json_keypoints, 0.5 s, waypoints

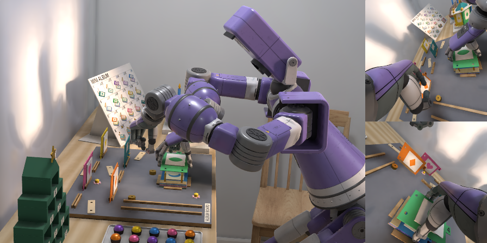R 450 71 84, 2 -15 -99, 100 1 2, 86, tips 15 -5 125, 24 97 126, 6 96 125, -10 43 55. L 533 252 180, 0 0 -100, -58 82 0, 6, tips 17 -32 107, 18 -62 108, 6 -43 74, -10 -41 66. Base. Camera 365 1854 763, 4 -96 -28, -100 -5 6
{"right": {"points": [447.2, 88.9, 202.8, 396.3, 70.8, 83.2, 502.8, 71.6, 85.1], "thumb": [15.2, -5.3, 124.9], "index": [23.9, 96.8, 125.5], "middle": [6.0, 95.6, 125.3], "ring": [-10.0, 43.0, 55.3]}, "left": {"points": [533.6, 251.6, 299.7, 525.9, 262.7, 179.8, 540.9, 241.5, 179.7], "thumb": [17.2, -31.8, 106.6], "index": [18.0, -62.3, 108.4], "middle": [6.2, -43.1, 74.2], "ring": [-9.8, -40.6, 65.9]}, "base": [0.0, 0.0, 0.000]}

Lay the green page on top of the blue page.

{"right": {"points": [448.5, 86.6, 190.4, 404.3, 70.3, 71.0, 495.7, 72.2, 71.9], "thumb": [15.5, 2.2, 126.4], "index": [24.3, 92.3, 125.9], "middle": [5.4, 91.7, 125.4], "ring": [-10.0, 43.0, 55.2]}, "left": {"points": [533.9, 251.2, 301.7, 526.1, 262.2, 181.8, 541.2, 241.0, 181.7], "thumb": [17.2, -31.2, 106.7], "index": [17.2, -62.3, 108.2], "middle": [6.6, -43.1, 74.3], "ring": [-9.8, -40.6, 65.3]}, "base": [-0.1, 0.0, 0.000]}
